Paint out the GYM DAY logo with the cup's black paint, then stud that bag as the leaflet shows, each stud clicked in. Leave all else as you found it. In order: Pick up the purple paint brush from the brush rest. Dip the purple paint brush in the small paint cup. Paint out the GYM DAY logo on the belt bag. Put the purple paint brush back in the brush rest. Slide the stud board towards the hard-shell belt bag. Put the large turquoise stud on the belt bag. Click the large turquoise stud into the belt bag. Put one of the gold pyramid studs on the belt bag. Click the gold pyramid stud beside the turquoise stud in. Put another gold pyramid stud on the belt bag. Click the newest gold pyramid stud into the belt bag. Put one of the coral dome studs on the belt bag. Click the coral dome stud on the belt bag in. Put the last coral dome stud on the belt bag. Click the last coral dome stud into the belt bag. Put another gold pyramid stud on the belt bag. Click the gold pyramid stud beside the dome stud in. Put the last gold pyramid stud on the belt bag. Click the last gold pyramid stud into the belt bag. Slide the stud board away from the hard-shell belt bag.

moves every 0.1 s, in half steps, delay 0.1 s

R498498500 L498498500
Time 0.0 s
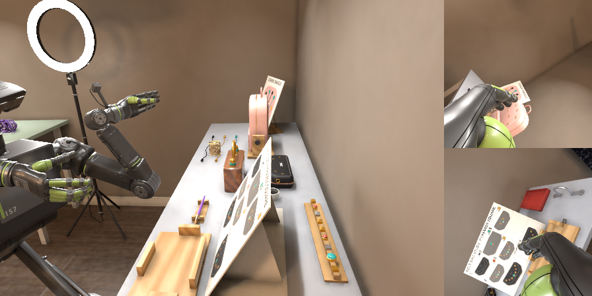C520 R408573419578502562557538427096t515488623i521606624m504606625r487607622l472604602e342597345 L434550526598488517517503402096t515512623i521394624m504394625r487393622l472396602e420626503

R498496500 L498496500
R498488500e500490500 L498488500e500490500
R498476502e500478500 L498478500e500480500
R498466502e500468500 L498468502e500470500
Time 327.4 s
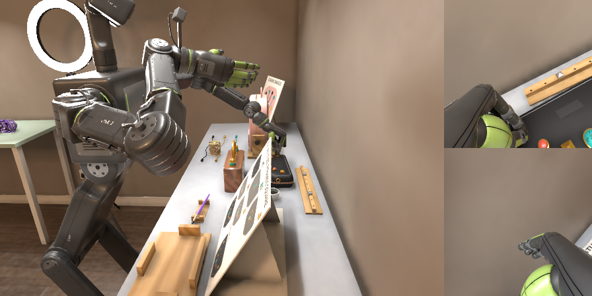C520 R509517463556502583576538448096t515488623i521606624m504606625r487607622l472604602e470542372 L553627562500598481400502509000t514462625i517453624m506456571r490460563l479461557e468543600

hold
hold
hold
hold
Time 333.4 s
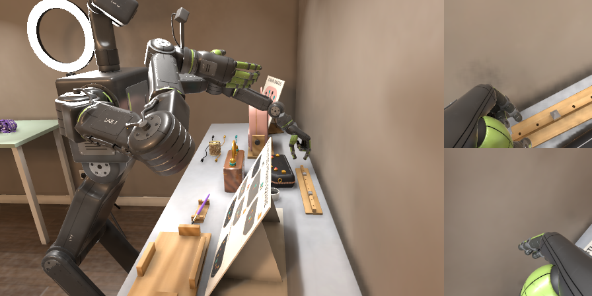C520 R510517463556502583576538447096t515488623i521606624m504606625r487607622l472604602e470541372 L575629545492598480401494514015t515474624i515432626m506456574r490460566l479461559e489550579

L506526486
L502512494
L498502496
hold
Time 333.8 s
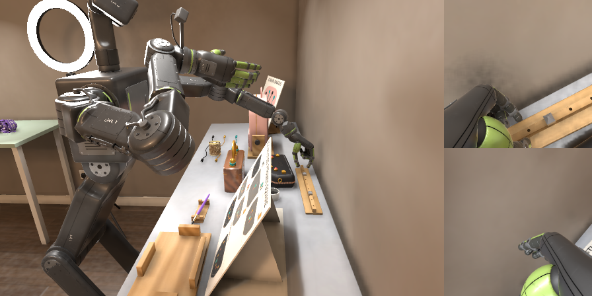C520 R510517463556502583576538447096t515488623i521606624m504606625r487607622l472604602e470541372 L577634542492598480401495514015t515474624i515432626m506456574r490460566l479461559e491553577

hold
L498496500
hold
L498498498498500500500
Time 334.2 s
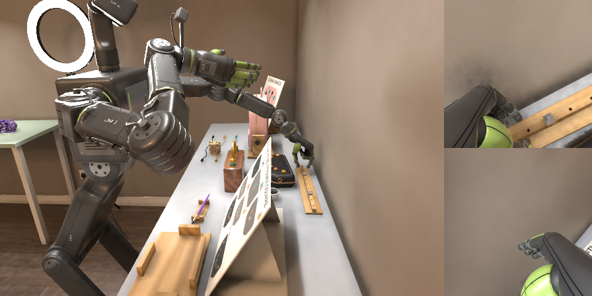C520 R510517463556502583576538448096t515488623i521606624m504606625r487607622l472604602e470541372 L576634542492598480401495513015t515474624i515432626m506456574r490460566l479461559e490553577

L496502496492500502500
L496504496488500502500
L496504496488500500500
L498504498488498500500
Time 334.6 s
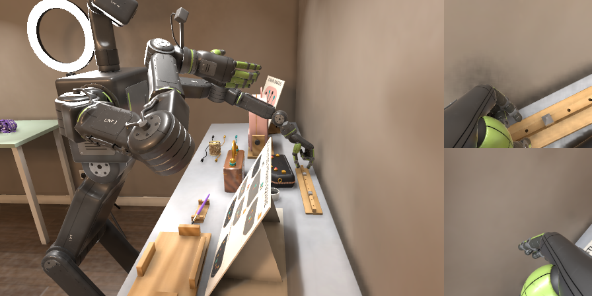C520 R510517463556502583576538447096t515488623i521606624m504606625r487607622l472604602e470541372 L576635541491596474401495514015t515474624i515432626m506456574r490460566l479461559e490556577

L498504498488498502500
L498504496488500500500
L496506496490500500500
L496510498494500500500
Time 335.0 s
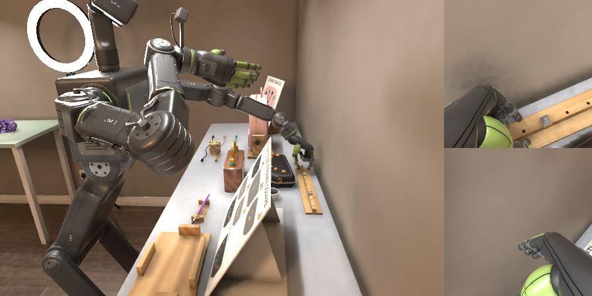C520 R510517463556502583576538447096t515488623i521606624m504606625r487607622l472604602e470541372 L576637540490593466401495513015t515474624i515432626m506456574r490460566l479461559e489561576

L498514498
L496512498
L496504498500500500500
hold
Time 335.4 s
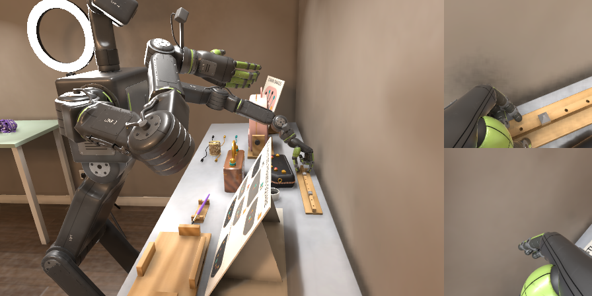C520 R510517463556502583576538447096t515488623i521606624m504606625r487607622l472604602e470541372 L576639540490593464401495514015t515474624i515432626m506456574r490460566l479461559e489563575

hold
Lt500496500i500505500
hold
Lt500496500i500506500
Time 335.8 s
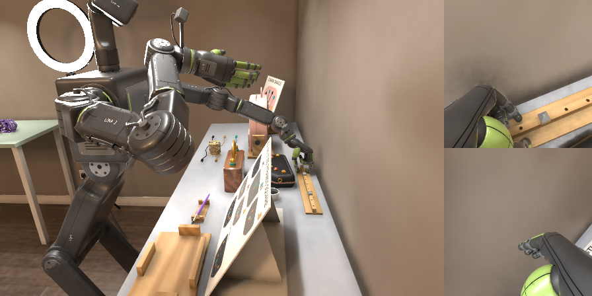C520 R510517463556502583576538447096t515488623i521606624m504606625r487607622l472604602e470541372 L576640540490593464401495514012t515472624i515435626m506456574r490460566l479461559e489563575

L498496498t500496500i500506500
Li500506500
Lt500496500i501506500
Lt500496500i500501499
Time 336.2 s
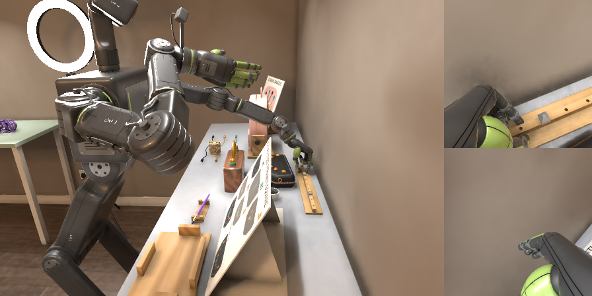C520 R510517463556502583576538447096t515488623i521606624m504606625r487607622l472604602e470541372 L576639540490593464401495514004t515468624i516441626m506456574r490460566l479461559e489563575

Lt500496500
Lt500497499i501507498
Lt501492497i502514496m500500497r500500498l500500498
Lt501487495i503519494r500500497l501500497
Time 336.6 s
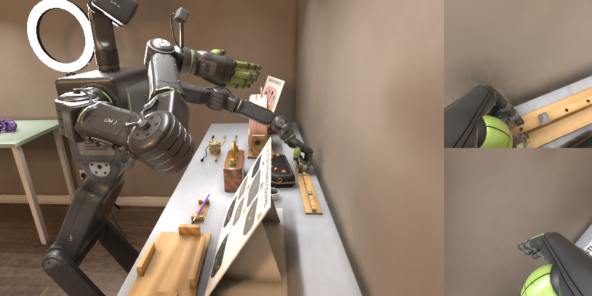C520 R510517463556502583576538447096t515488623i521606624m504606625r487607622l472604602e470541372 L576639540490593464401495514002t515466624i516442626m506456574r490460566l479461559e489563575

Lt502485495m500500497
L498496496i503515494m500500497r500500497l501499497
L496496480t502484495m500500497r500500497
L495496462m500500497r500500497l500500498
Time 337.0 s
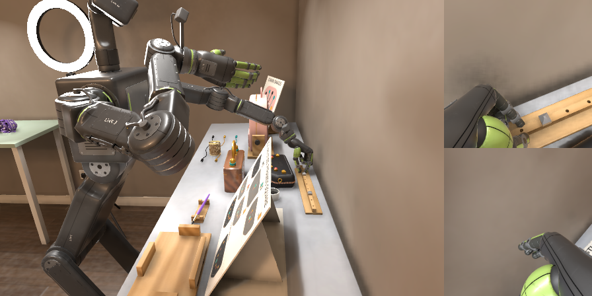C520 R510517463556502583576538447096t515488623i521606624m504606625r487607622l472604602e470541372 L576640540490593464401495513001t515467624i517445625m506456570r490460562l479460556e489563575

L495496452m500500497r500500497l500500498e512488488
L493496450e514486486
L493496450m500500497r500499497l500499498e514490484
L493496450e514492482
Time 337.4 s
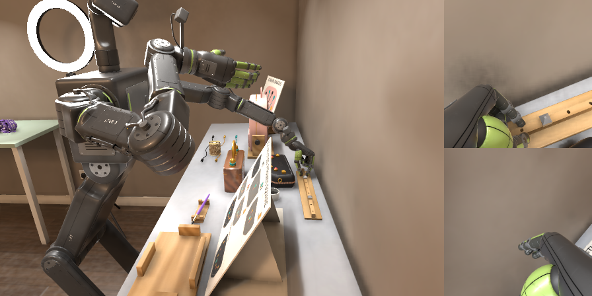C520 R510517463556502583576538447096t515488623i521606624m504606625r487607622l472604602e470541372 L575639530490593464401495513001t515467624i517445625m506456567r491460559l479460553e491560572

L493498450m500500497l500499498e514492480
L493496450m500499498r499499499e516490478
L493496450
L491496450
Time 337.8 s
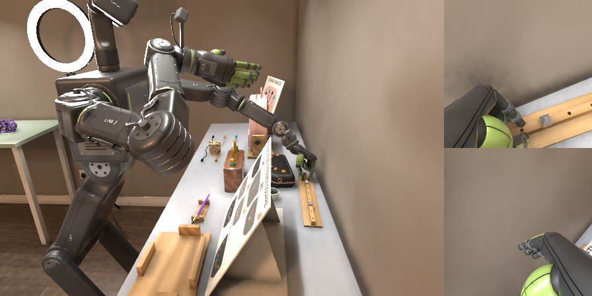C520 R510517463556502583576538447096t515488623i521606624m504606625r487607622l472604602e470541372 L574640520490593464401495514001t515467624i517445625m506455563r490458557l478459551e494557569

L491496448r500498499l500499500
L493496448
L493498450t503484494
L491496452500498500500
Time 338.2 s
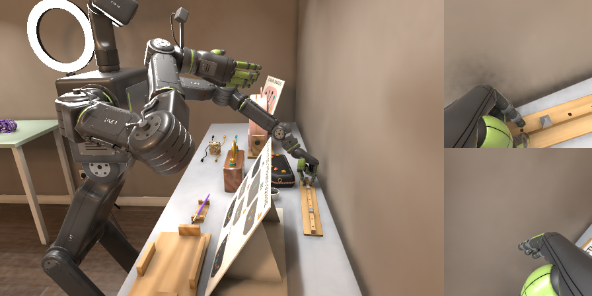C520 R510517463556502583576538447096t515488623i521606624m504606625r487607622l472604602e470541372 L573640510490593464401495514001t515466624i517445625m506455563r490457556l478458551e496555564

L491496450
L493496450
L493498452
L491496456
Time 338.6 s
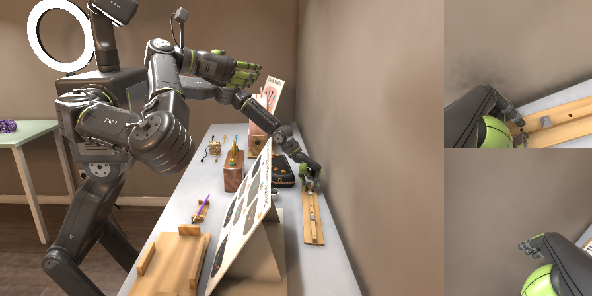C520 R510517463556502583576538447096t515488623i521606624m504606625r487607622l472604602e470541372 L572640498491593463401495513001t515466624i517445626m506455563r490457556l478458551e500552556

L492496470
hold
hold
Lt504484495
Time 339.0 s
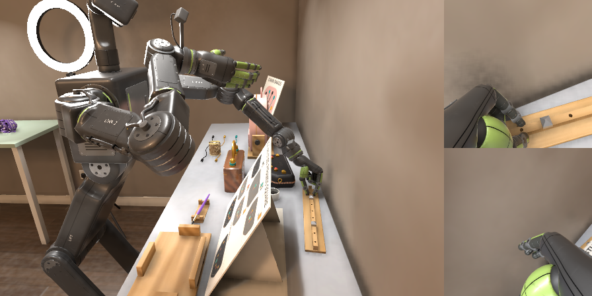C520 R510517463556502583576538448096t515488623i521606624m504606625r487607622l472604602e470541372 L571640493491593464401495513001t515466624i517445626m506455563r490457556l478458551e501551553

hold
hold
L496496502
hold
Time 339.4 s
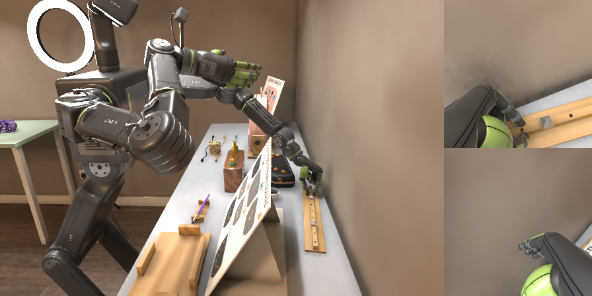C520 R510517463556502583576538448096t515488623i521606624m504606625r487607622l472604602e470541372 L571640493491593464401495513001t515466624i517445626m506455563r490457556l478458551e501551553

L496496502
hold
hold
hold
